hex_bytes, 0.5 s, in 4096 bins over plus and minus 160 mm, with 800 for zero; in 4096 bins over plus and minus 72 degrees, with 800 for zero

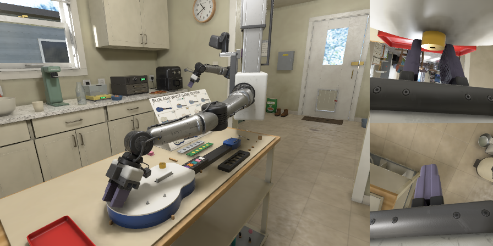R 40 164 1777, -51 85 12, 16 -4 99, 0. L -212 357 491, -38 81 -45, 76 0 -65, 30. Base. Camera 436, -1 27 96, 100 3 0

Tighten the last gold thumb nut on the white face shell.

800800800800800800FFF85D79B7C2800800800B1E800800800
